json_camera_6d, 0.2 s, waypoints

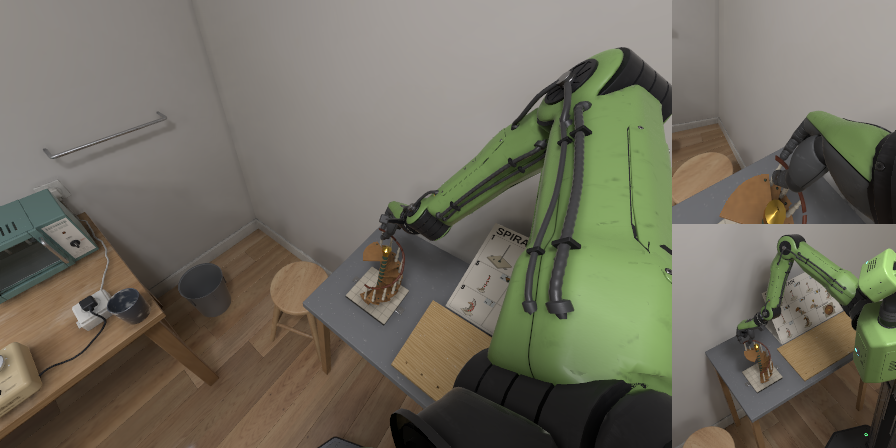R 133 20 751, -25 58 77, 12 -77 62, 8, tips 15 30 124, 15 63 125, 7 44 75, -10 40 66. Base. Head -29 46. Camera 805, 0 -70 -72
{"arm": {"position": [0.133, 0.020, 0.751], "rotation": [-0.960, -0.247, -0.129, 0.115, -0.774, 0.623], "gripper": 0.008, "thumb": [0.015, 0.030, 0.124], "index": [0.015, 0.063, 0.125], "middle": [0.007, 0.044, 0.075], "ring": [-0.010, 0.040, 0.066]}, "base": [0.000, 0.000, 0.000], "head": [-0.499, 0.801]}

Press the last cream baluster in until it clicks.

{"arm": {"position": [0.133, 0.020, 0.751], "rotation": [-0.960, -0.247, -0.128, 0.116, -0.773, 0.624], "gripper": 0.002, "thumb": [0.015, 0.034, 0.124], "index": [0.016, 0.059, 0.125], "middle": [0.007, 0.044, 0.075], "ring": [-0.010, 0.040, 0.065]}, "base": [0.000, 0.000, 0.000], "head": [-0.498, 0.801]}
